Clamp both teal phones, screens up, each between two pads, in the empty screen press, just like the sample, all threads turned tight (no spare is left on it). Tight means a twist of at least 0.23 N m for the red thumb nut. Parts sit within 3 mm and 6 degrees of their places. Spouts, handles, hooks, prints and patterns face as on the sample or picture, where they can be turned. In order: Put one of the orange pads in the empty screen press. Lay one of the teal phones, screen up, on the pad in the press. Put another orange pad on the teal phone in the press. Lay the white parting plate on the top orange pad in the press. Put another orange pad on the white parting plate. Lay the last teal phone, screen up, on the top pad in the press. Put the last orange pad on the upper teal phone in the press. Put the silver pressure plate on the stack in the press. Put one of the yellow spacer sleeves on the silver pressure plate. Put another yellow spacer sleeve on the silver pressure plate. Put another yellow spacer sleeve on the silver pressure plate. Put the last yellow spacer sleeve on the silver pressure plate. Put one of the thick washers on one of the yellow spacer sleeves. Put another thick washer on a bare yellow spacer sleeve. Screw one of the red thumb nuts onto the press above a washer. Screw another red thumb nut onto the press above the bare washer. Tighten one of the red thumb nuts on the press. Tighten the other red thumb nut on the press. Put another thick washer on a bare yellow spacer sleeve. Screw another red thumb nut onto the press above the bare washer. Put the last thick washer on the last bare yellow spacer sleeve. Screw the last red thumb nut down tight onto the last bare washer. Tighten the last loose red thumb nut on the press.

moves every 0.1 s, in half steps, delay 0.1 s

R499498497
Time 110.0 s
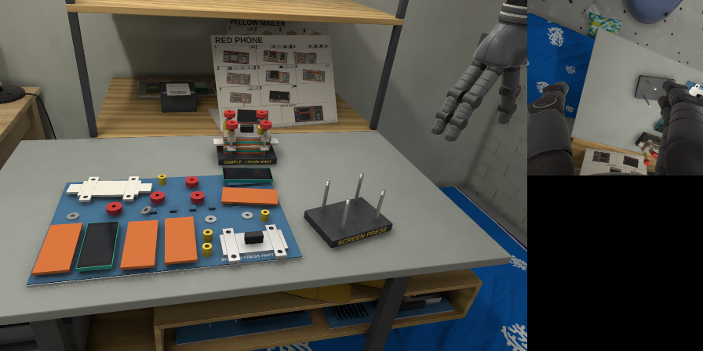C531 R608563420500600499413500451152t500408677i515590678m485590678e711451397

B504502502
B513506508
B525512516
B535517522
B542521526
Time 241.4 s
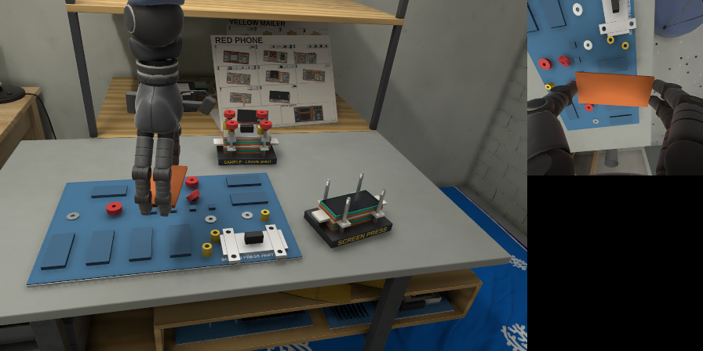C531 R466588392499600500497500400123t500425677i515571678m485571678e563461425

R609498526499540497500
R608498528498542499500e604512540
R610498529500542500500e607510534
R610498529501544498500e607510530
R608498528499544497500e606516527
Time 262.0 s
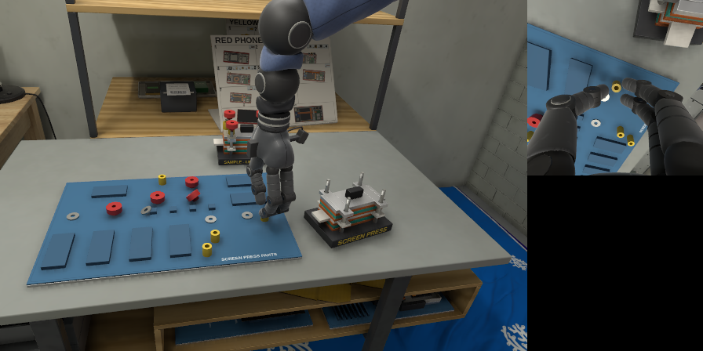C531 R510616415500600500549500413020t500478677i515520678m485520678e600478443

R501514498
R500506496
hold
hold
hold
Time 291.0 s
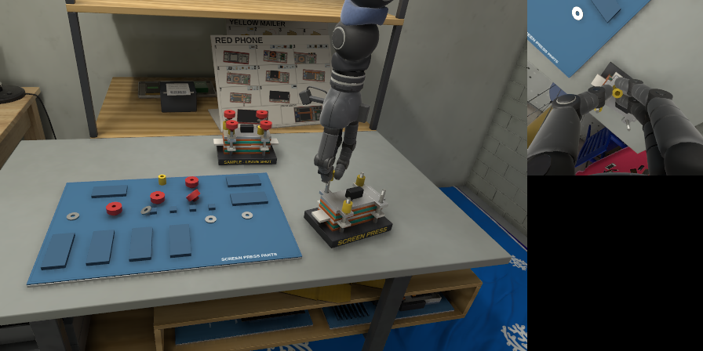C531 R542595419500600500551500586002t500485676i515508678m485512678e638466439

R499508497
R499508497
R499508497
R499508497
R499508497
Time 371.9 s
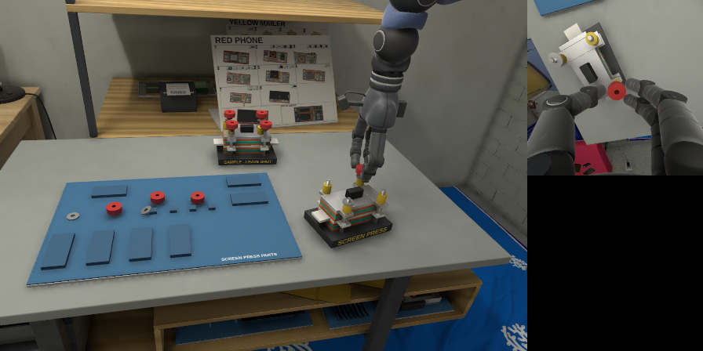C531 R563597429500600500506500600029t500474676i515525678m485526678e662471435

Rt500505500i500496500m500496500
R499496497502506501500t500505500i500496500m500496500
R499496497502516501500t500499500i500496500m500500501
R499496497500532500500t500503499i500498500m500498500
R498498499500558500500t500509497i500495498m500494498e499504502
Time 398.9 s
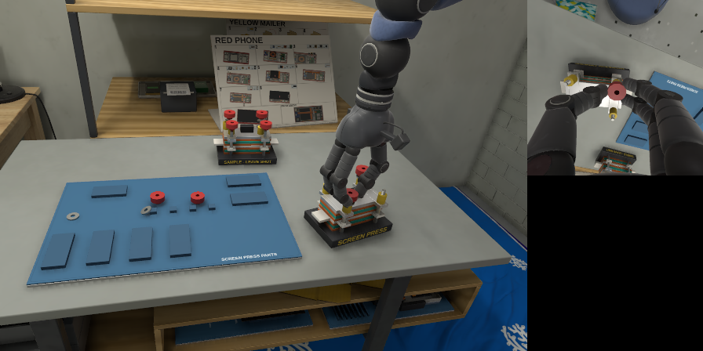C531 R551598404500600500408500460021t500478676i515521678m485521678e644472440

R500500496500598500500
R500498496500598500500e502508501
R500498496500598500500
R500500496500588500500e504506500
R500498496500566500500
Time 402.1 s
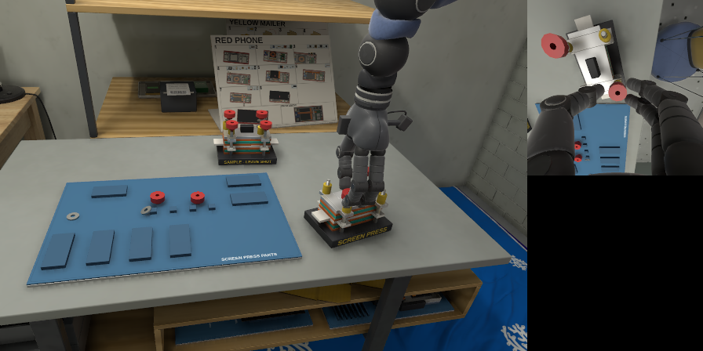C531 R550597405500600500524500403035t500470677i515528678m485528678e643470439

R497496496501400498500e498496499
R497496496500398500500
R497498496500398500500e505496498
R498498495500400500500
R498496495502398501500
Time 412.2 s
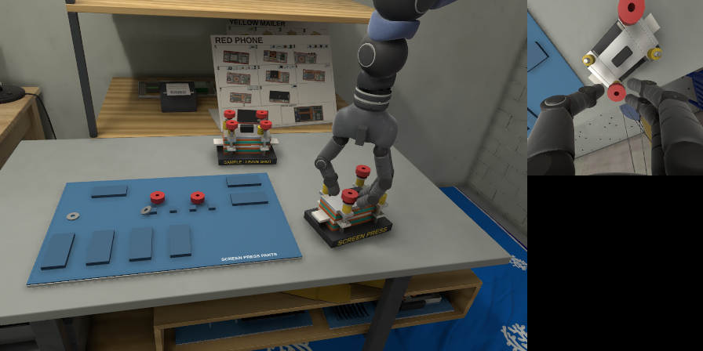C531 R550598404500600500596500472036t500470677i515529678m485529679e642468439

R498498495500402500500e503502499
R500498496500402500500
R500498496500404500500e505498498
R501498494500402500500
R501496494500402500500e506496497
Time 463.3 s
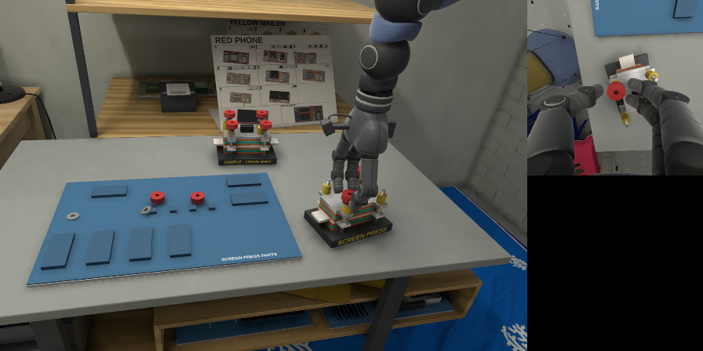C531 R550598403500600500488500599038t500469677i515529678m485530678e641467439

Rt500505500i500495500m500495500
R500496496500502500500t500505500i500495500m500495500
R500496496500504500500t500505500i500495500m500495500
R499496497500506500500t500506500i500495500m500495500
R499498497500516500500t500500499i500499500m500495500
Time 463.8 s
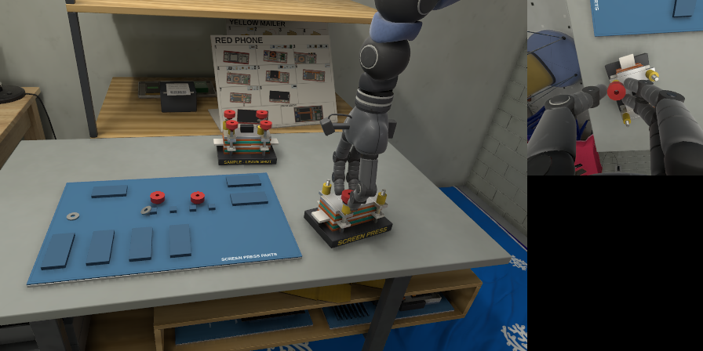C531 R550598403500600500490500600024t500476677i515523678m485523678e641468439

R497498496500528500500t500502499i500498499m500499499
R497500498500536500500t500513495i500491497m500492497
R499502497502536501500t500524491i500483494m500484494e502504501
R499502497502538501500t500531486i500478491m500477491
R498504499500542500500
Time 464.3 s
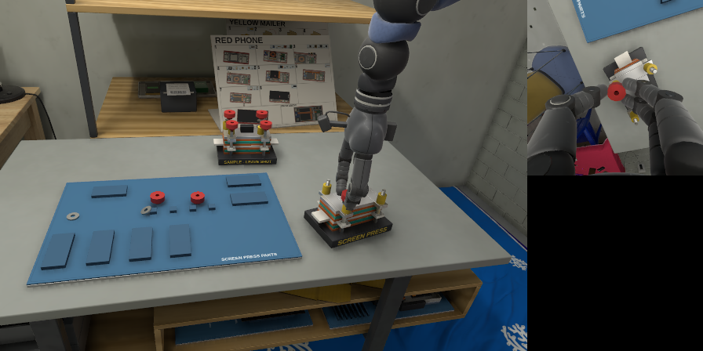C531 R550598403500600500514500599021t500478677i515521678m485521678e641468439

R498504499500562500500t500529486
R497502501500584500500e501510503
R497502501500596500500
R499502502499598502500e509508500
R499502502501598503500
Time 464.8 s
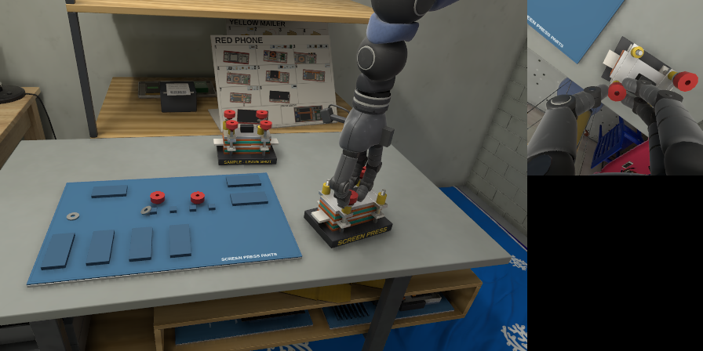C531 R549598403500600500569499572020t500479676i515521677m485521678e640469440

R499502502502600501500
R499502502500602500500e509512505
R499502502499604502500
R502502501501604503500e512512502
R502502501502602501500
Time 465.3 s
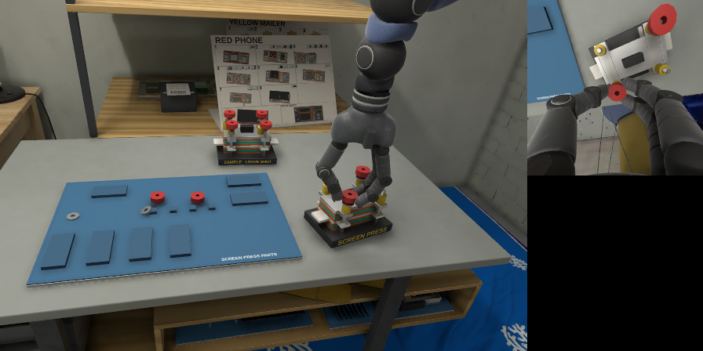C531 R549599404500600500600500490019t500479676i515521677m485521678e641470440

R502502501500602500500e510512503
R502502501499602502500
R503502499501602503500e515512502
R503502499502600501500
R503502499502594501500e506508501
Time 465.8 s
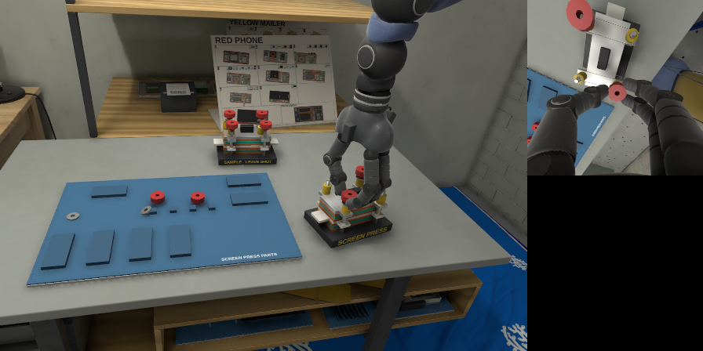C531 R550599404500600500553500415019t500479676i515521677m485521678e643472441

R501502498500574500500
R501502498500552500500
R501502498502526501500
hold
hold
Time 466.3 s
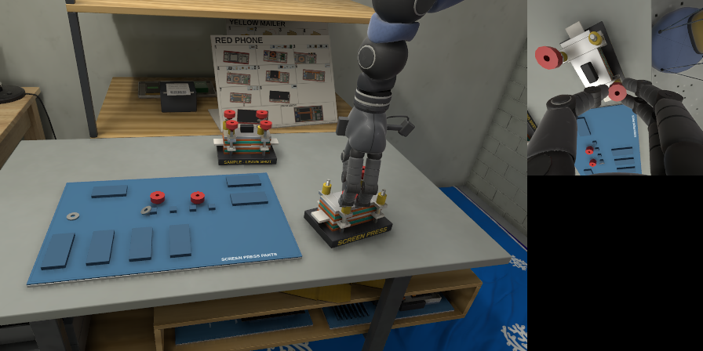C531 R550599404500600500498500400019t500479676i515521677m485521678e643473441

R500504500500506500500
R500504500500514500500
R501506498502524501500
R501506498503534499500e501502503
R501506498501538498500
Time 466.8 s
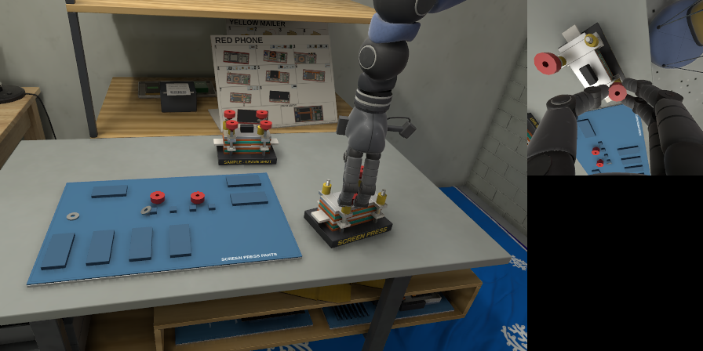C531 R550599404500600500488500401019t500479676i515521677m485521678e644474441

R501506498500536500500
R501506498502536501500
R501506498502538501500
R501506498500538500500t500527487m500476490e498504499
R501506498500536500500
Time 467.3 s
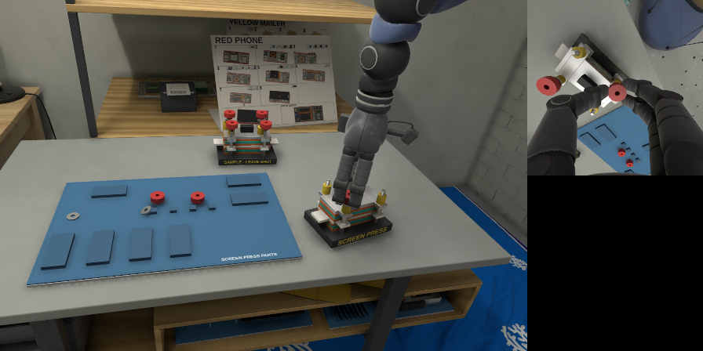C531 R550599404500600500456500410019t500479676i515521677m485521678e644474441

R499506497503536499500
R501506498503538499500
R501506498500538500500
R501506498500536500500
R501506498500536500500
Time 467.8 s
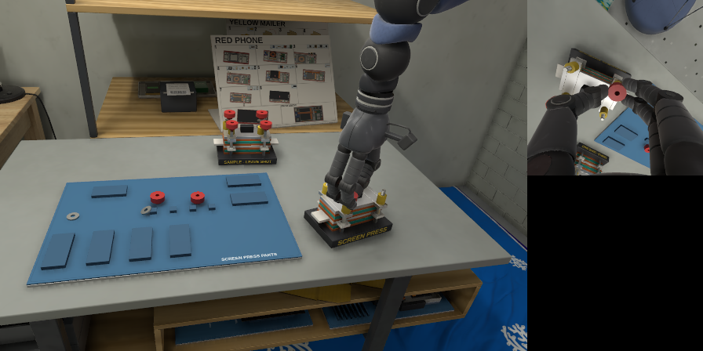C531 R551599404500600500429500429019t500479676i515521677m485521677e644474441

R499506497501538498500e496504503
R499506497501538498500
R499506497502538501500
R501506498502538501500
R501506498500536500500e502508501
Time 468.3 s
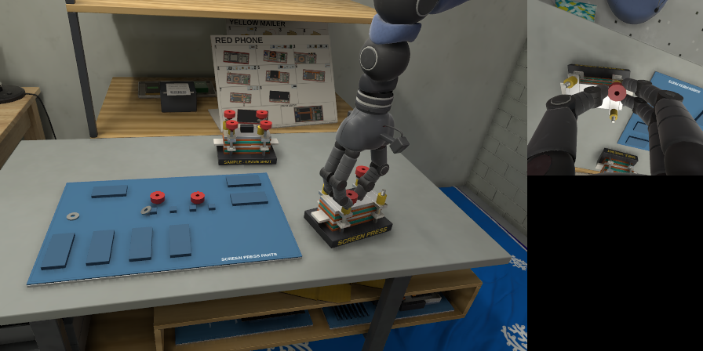C531 R551599404500600500410500457019t500479676i515521677m485521677e644475441

R501506498500536500500
R499506497500538500500
R499506497500538500500
R501506498500538500500e500504500
R501506498500538500500
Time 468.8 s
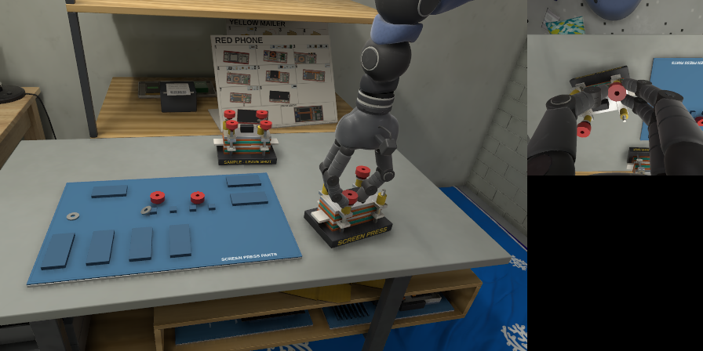C531 R551599404500600500401500488019t500479676i515521677m485521677e644476441

R499504497501536498500
R499504497500536500500
R499506497500538500500
R501506498500538500500
R501504498500536500500
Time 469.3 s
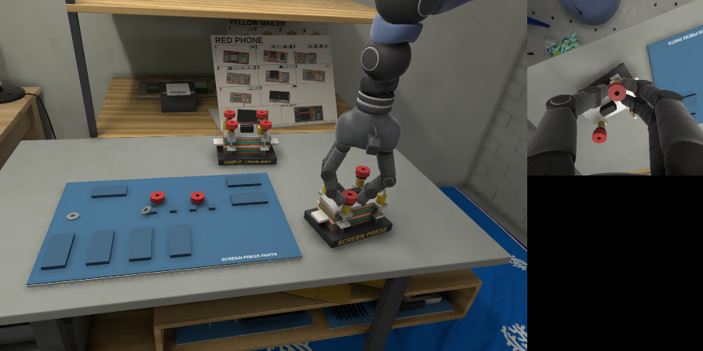C531 R551599403500600500402500521019t500479676i515521677m485521677e644476442

R499504497500536500500e504504500
R499506497500536500500
R499504497501524498500
R500504500
hold
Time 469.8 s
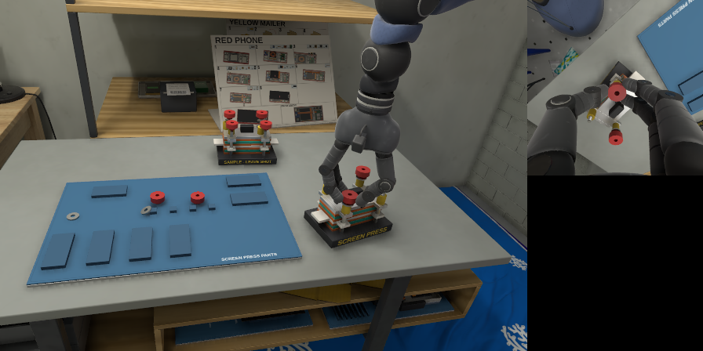C531 R551599403500600500413500549019t500479676i515521677m485521677e643475442

hold
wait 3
R501502498t500515495i500489497m500488496
R501500498502498501500t500501500i500499500m500499500
R501498498t500498500i500501500m500501500
R501496498500494500500t500498500i500502500m500502500
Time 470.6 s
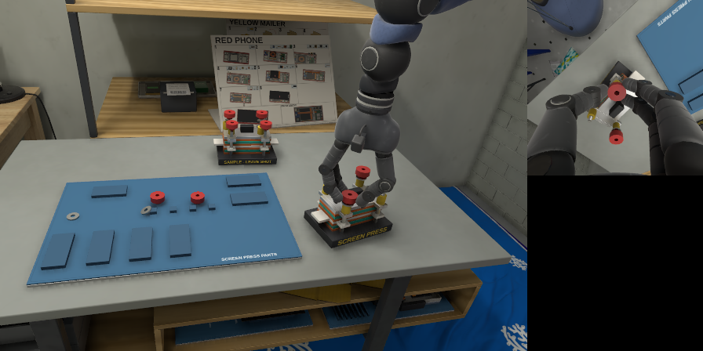C531 R551599403500600501413499549022t500477677i515522678m485522678e643475442

R501496498500482500500t500497500i500503500m500503500
R501496498500466500500t500495500i500505500m500505500
R501496498501438498500i500505500e507496499
R500498500501414498500
R498498499501402498500i500501500e504498500
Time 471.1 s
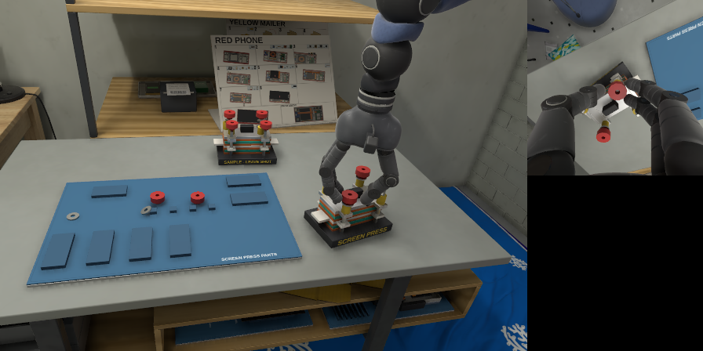C531 R551598404500600501401500516034t500471677i515528678m485527678e644475441

R498498499501402498500
R499496502501400498500e505498498
R499498502501400498500
R498498499500400500500e504502497
R497498498500400500500
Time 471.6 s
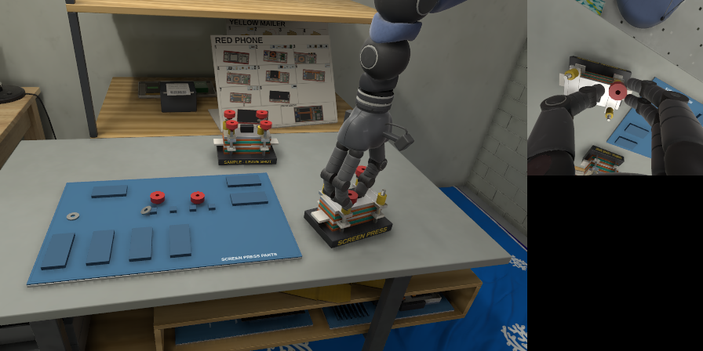C531 R551598404500600501426501433035t500471677i515528678m485528678e644474441

R497496498501400498500e504494500
R497498498501400498500
R497496498501398498500e503498499
R497498498500400500500
R497498496500400500500e505496498
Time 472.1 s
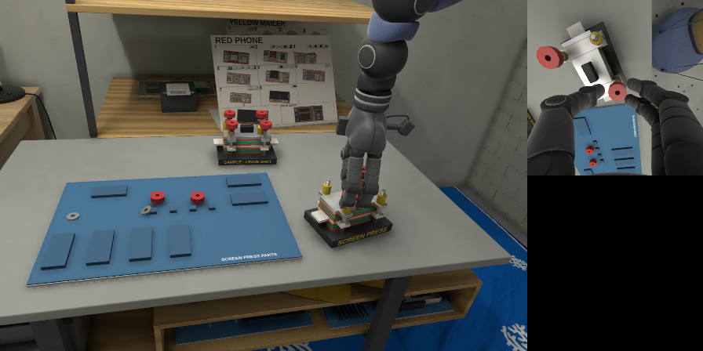C531 R550598405500600500508500400035t500471677i515528678m485528678e643473441

R497498496501400498500
R497498496501410498500
R497498496500432500500e507502499
R500498496500458500500
R500496496502482501500
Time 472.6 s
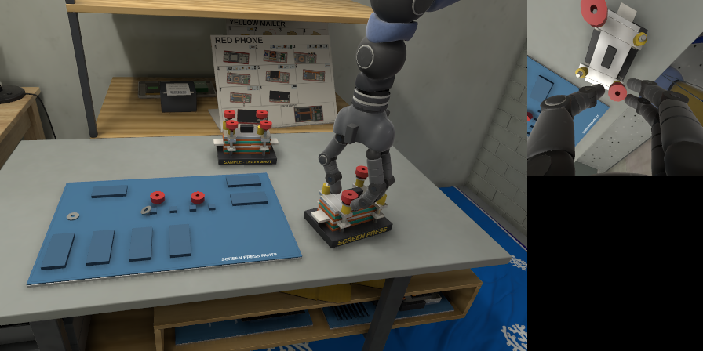C531 R549598405500600500574500433035t500471677i515528678m485528678e642471440

hold
R499498497500500500500
hold
hold
R499496497t500505500i500495500m500495500
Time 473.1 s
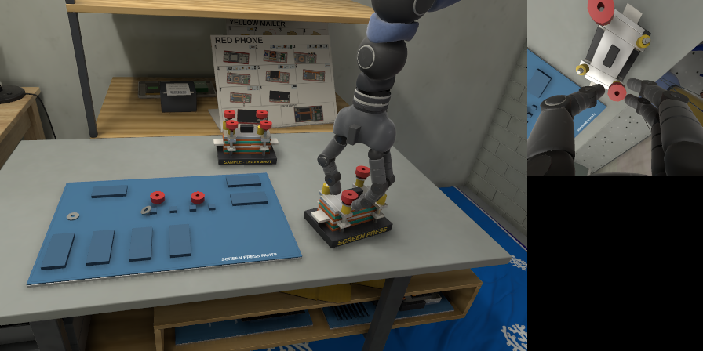C531 R549598404500600500577500436035t500471677i515528678m485528678e642471440

hold
Rt500505500i500495500m500495500
Rt500505500i500495500m500499500
R499498497500502500500t500505500i500495500m500501500
R499498497500504500500t500500499i500495500
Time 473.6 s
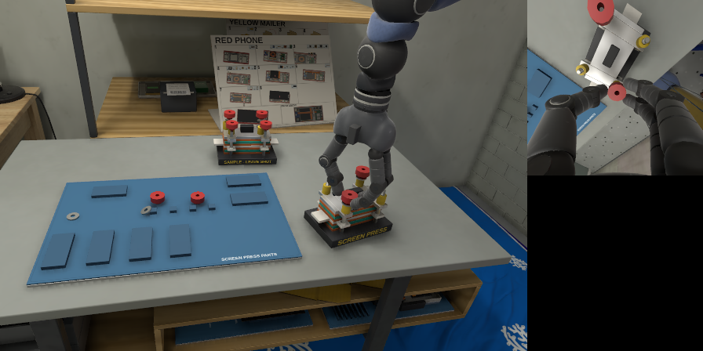C531 R550598404500600500577500436024t500477677i515522678m485524678e642471440

R499498497500508500500t500505498i500496499m500494499
R499498497500512500500t500516494i500488496m500486496
R499500497502516501500t500521492i500485494m500483495
R499500497502516501500
R499502497500516500500t500519492i500485494m500484494
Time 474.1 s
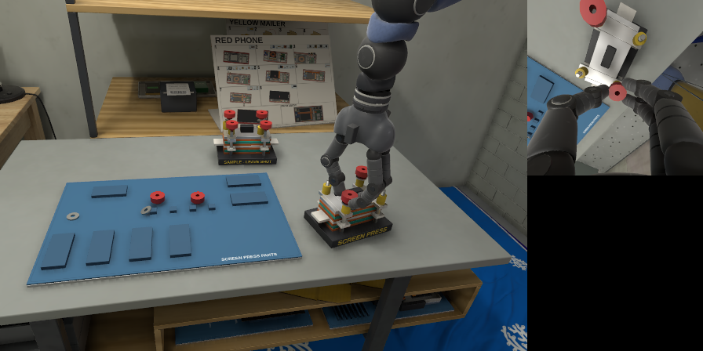C531 R549598404500600501570501429019t500480676i515520678m485523678e642472440

R499504497500516500500t500522490i500483493m500482493
R501504498500510500500t500524489i500481493m500480493
Rt500527487i500479492m500479492
R499502497
hold
R499502497500502500500
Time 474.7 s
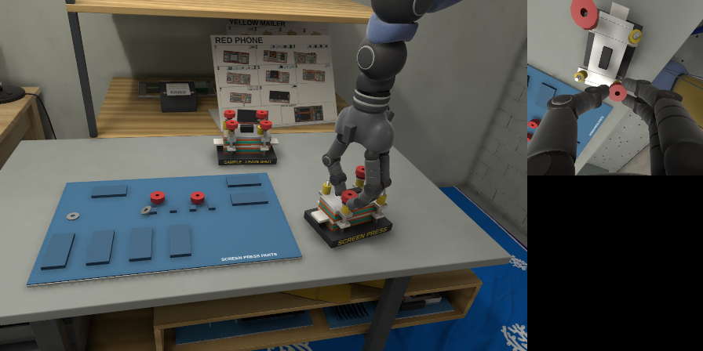C531 R550599404500600500564500423018t500481676i515519677m485522678e642472441

R500502496500506500500
R500504496502514501500
R501504498502524501500e504504500
R501506498500534500500
R501506498500538500500
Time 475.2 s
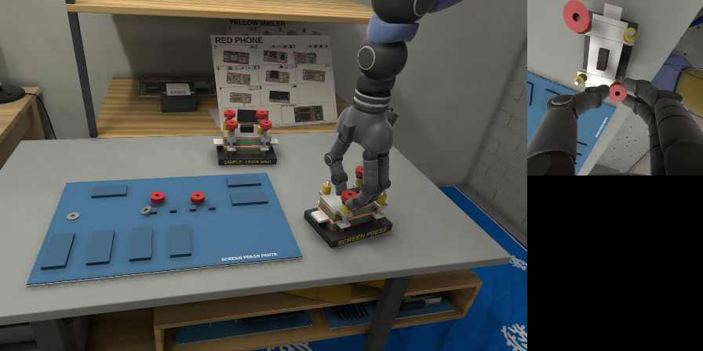C531 R550599405500600501554501416017t500481675i515519677m485522677e642472441

R502506497500538500500
R500504496500538500500
R499504497502536501500e508504502
R497504496502528501500
R497496496500490500500t500526488i500483493m500477491
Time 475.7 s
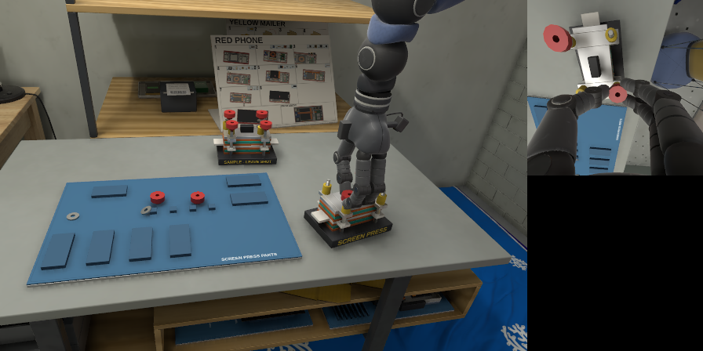C531 R550599405500600501525500403017t500481676i515517677m485523678e642473441

hold
hold
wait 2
R497500496
R497502496500504500500
R499504497500508500500
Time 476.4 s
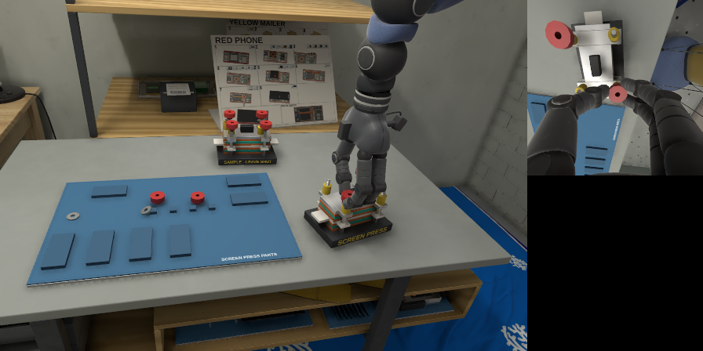C531 R550599405501600500531500405017t500481676i515518677m485522677e642473441

R499504497500512500500
R500504496502514501500
R500504496502514501500
R497504496500514500500
R497504496500512500500
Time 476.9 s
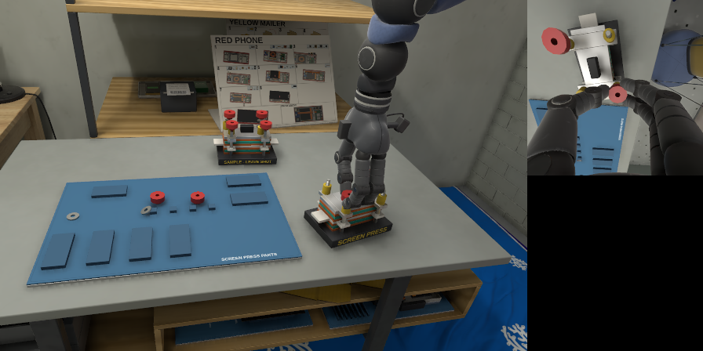C531 R550599405500600500523500403017t500480676i515517676m485523677e643473441

R497504496500510500500
hold
hold
hold
R497506496502506501500
R497506496502510501500
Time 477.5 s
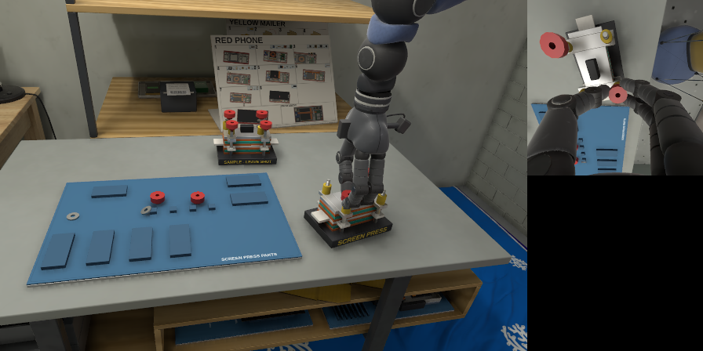C531 R551599405501600500519500402017t500481676i515517676m485523678e643474441

R497506496500514500500i500485495m500475491
R496506495500512500500
R496506495
hold
hold
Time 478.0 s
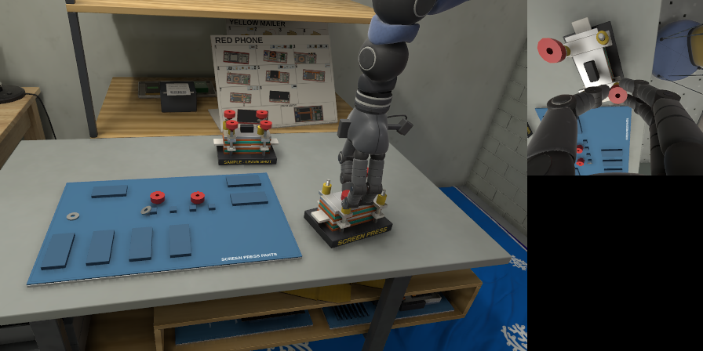C531 R551599405500600500512500401017t500480676i515515676m485524678e643474441

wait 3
R496502495t500514495i500493498m500487496
R496500495t500499500i500499500m500499500
R496496495503500499500t500499500i500501500m500501500
R495494497503496499500t500498500i500503500m500502500
R493494496500484500500t500497500i500504500m500503500
R493494496500466500500t500494500i500509501m500505500
R496496495500440500500t500494500i500510501e503496499
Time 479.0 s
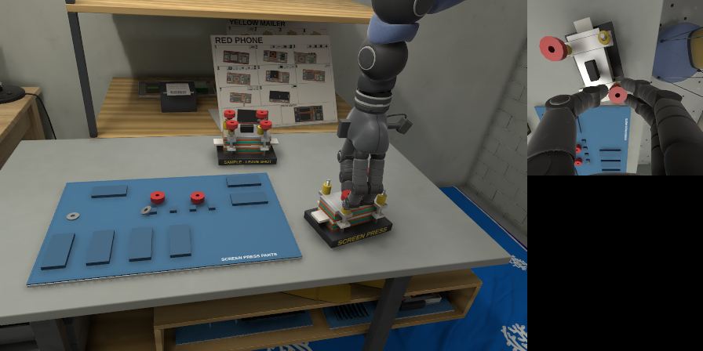C531 R551599405501600500517500401023t500477676i515519676m485527678e643474441

R496496495500416500500i500510501m500501500
R497498496500404500500i500505501m500498500e504498497
R497498496500408500500i500501500m500498500
R499498497500440500500i500499500
hold
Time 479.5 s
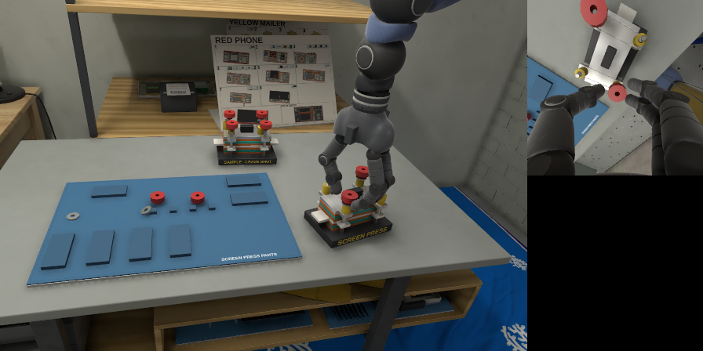C531 R550599404501600500577500436035t500471676i515529678m485528678e642472441

R500498496
hold
hold
hold
Rt500504500i500496500m500495500
hold
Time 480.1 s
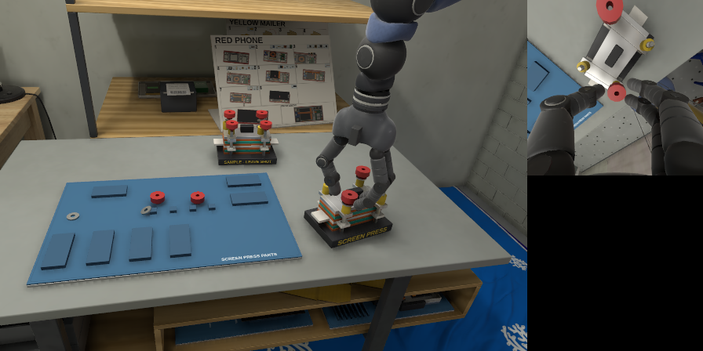C531 R550599404500600500583500444035t500471676i515528678m485528678e642472441

Rt500504500i500496500m500495500
R498498495t500504500i500496500m500495500
R498498495500502500500t500504500i500496500m500495500
R499498497500504500500t500499500i500496500m500495500
R499496497500508500500t500504499m500497499
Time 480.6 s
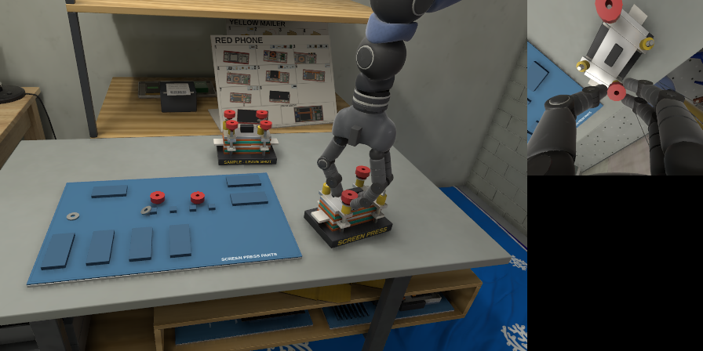C531 R550599404500600500582500443023t500476677i515523678m485522678e642472441

R499498497500512500500t500515494i500490496m500489495
R499500497502514501500t500526489i500483493m500481492
R499500497502516501500t500528487i500480492m500479491
R501502498500518500500m500478492e503502499
R501502498500518500500
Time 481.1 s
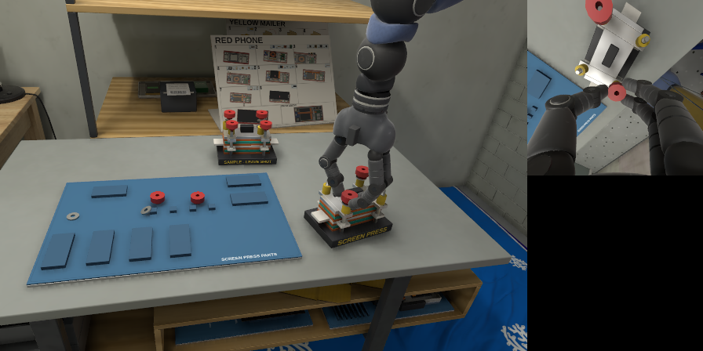C531 R550599404500600500575500434020t500478676i515520677m485521677e642473441

R499502497
Rm500477491
hold
hold
R499504497500508500500
R501504498500516500500
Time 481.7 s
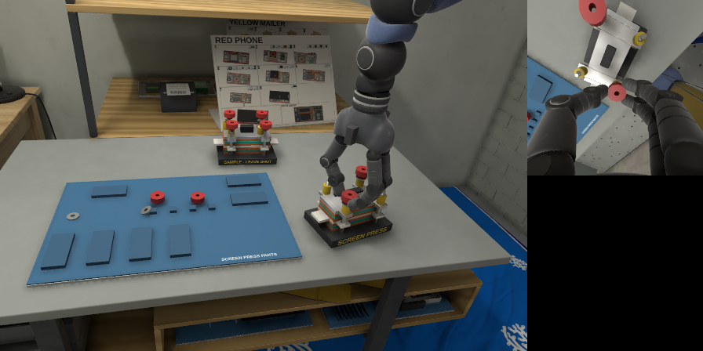C531 R550599404500600500572500430020t500478676i515520677m485521678e642472441

R501504498500528500500
R501506498500536500500
R499504497502540501500
R497504496502540501500i500485494
R497504496502538501500e500504500
